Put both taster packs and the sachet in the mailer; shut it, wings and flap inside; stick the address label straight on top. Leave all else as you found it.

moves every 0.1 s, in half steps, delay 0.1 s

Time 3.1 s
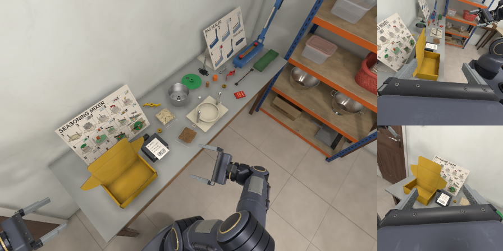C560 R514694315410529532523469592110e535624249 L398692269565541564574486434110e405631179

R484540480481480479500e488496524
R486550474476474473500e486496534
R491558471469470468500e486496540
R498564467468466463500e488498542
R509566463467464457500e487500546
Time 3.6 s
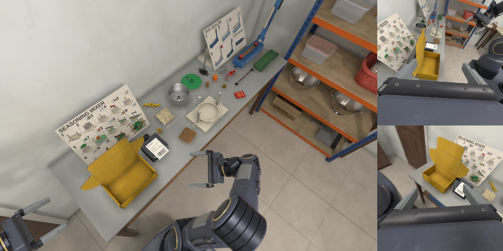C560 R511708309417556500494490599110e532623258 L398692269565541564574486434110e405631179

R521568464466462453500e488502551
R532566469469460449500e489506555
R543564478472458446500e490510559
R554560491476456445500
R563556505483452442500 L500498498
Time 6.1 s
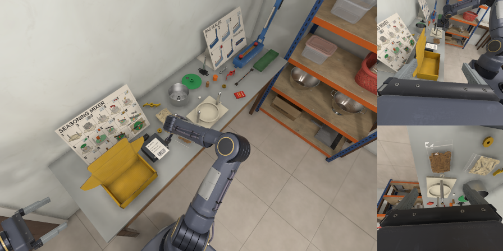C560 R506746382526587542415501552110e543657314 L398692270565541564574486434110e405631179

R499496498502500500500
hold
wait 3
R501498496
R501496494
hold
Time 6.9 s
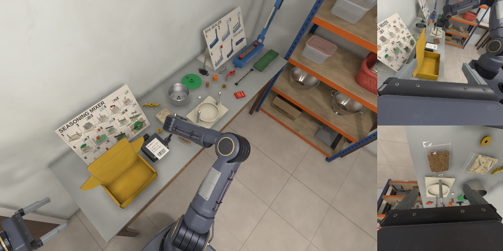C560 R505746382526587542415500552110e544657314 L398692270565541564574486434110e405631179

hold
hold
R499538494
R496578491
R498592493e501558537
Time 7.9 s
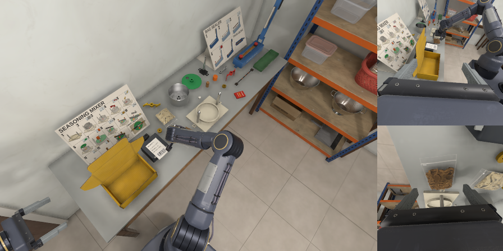C560 R506773383526587542415500552110e543673323 L398692270565541564574486434110e405631179

hold
hold
R508514508
R516532520
R517542525
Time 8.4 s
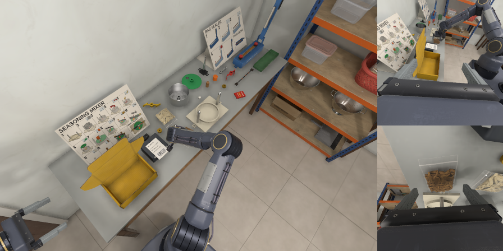C560 R507776385526587542415500552110e543675325 L398692269565541564574486434110e405631179

R517542525
R515538522
R517536523502500500496e504538509
R511526515e505528505
R506516508e501520504
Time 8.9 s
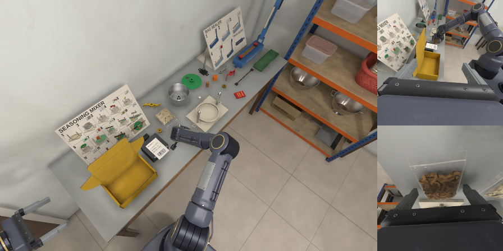C560 R512787392526587543415500552110e543686328 L398692270565541564574486434110e405631179

R501504502
R500498498500500500496
hold
R500498498500500500496
R500498498
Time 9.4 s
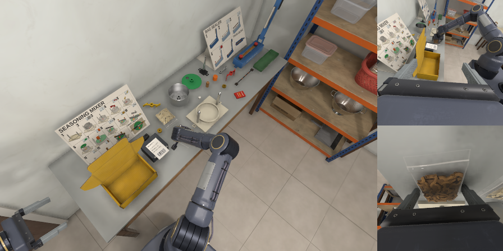C560 R512788392526587543415500552098e543687328 L398692270565541564574486434110e405631179

hold
hold
R500496498500500500496
hold
R500498498500500500496
hold
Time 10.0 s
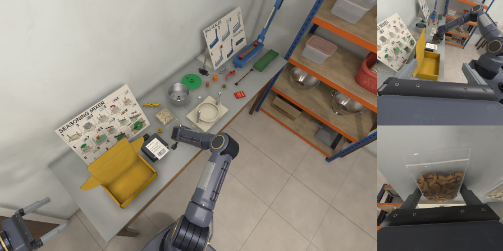C560 R512788392526587542414500552090e543687328 L398692270565541564574486434110e405631179

R499498496500500500496
hold
R500498498502500499496
hold
R500498498500500500496
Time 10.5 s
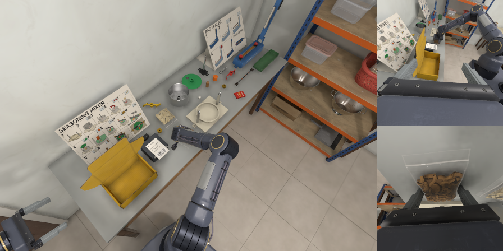C560 R512788392526586543414500552083e543687328 L398692270565541564574486434110e405631179

hold
R500496498500500500496
hold
R500498498500500500496
R500498498
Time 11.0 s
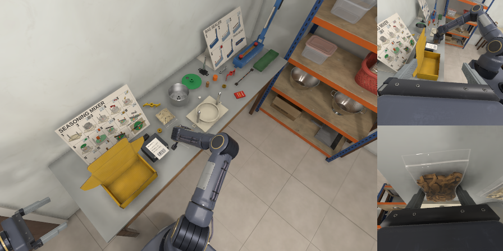C560 R512788392526587543414500552072e543687328 L398692270565541564574486434110e405631179

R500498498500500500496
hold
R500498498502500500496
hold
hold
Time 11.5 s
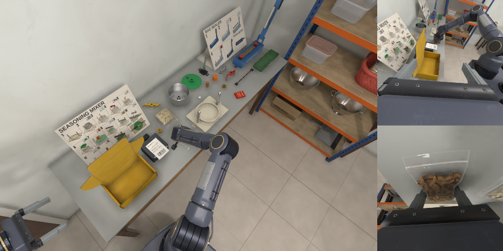C560 R512788392526586543414500552065e543687328 L398692270565541564574486434110e405631179

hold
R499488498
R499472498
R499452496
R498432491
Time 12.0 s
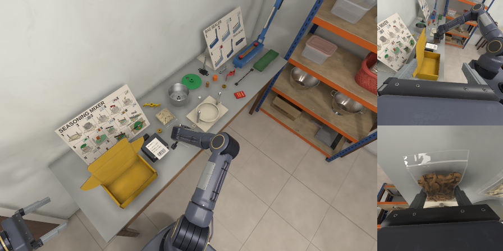C560 R512785392526586543414500552065e543685328 L398692270565541564574486434110e405631179

R493414486e508442477
R490398481e507434471
R487390476e502426466
R486388474e499426461
R487398476
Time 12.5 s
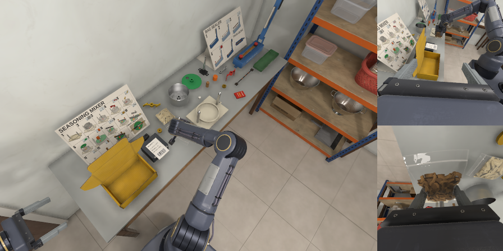C560 R509757388526586543414500552064e545665319 L398692270565541564574486434110e405631179

R491416479498500500500
R493444486
R496474493
hold
R502498499
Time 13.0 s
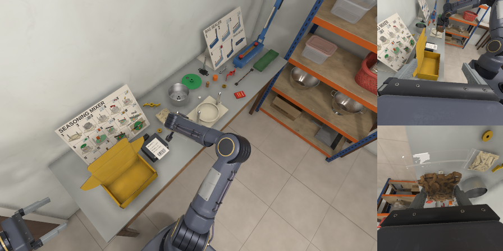C560 R507745385526587543414500552064e544657313 L398692270565541564574486434110e405631179

hold
hold
R477498476498484500500
R452500451496466501500e505488487
R429502427492452500500e506484485
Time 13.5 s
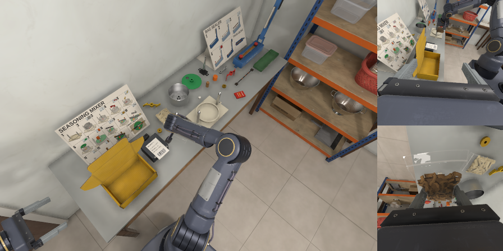C560 R502745380521587544409501541064e544655312 L398692270565541564574486434110e405631179

R418506414489444502500e501484486
R409506408489440502500e497486489
R411506408489440502500e495494495
R409504408492440500500e493498502
R411504408496444501500e489502510
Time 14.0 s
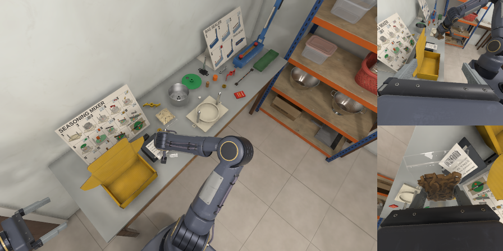C560 R482747359499591541400502493064e544652309 L398692270565541564574486434110e405631179

R410506406497444503500e484506515
R408506405499444504500e478512521
R411506408503446503500e470520530
R409512410503448505500e461528540
R415532426503454505500e452548554
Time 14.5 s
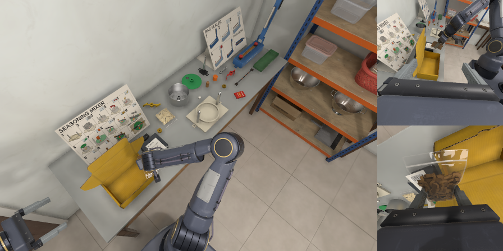C560 R455749333476591534419500441064e536656316 L398692269565541564574486434110e405631179

R426554449501464502500e445570563
R442572477501478502500e446584561
R458580502501490502500e457584551
R470586515e462588544
R476586521
